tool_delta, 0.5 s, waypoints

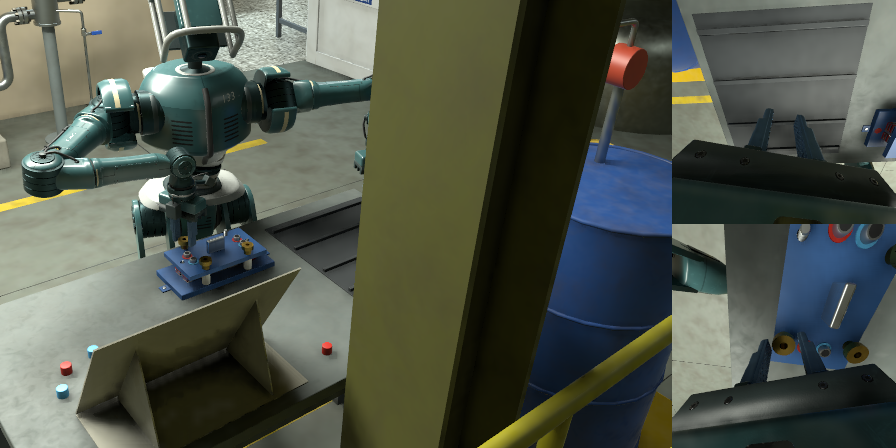R -323 954 1538, 0 100 -1, 88 -1 -47, 38. L 152 872 1677, 0 100 1, -92 0 -40, 30. Base. Camera 1041, 3 50 87, 100 -6 0

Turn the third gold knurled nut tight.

R500500500500500368500 L500500500 B500500500
